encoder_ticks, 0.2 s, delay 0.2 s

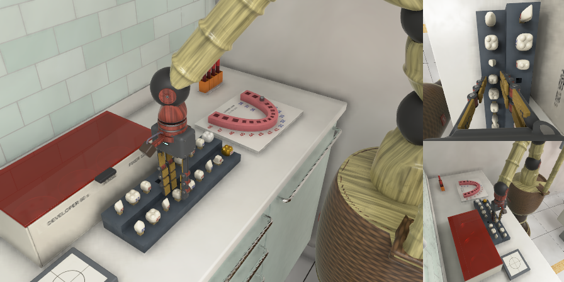R joints -31 15 29 96 0 39 122, 498 282 62, 0 0 -100, 100 -2 0, 35. Torso joints 257. Camera 30 828 710, 45 -68 -58, -83 -56 0
1695,2220,2381,3141,2047,2496,3438,35,257

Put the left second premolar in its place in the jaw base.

1695,2225,2388,3142,2047,2481,3437,35,257
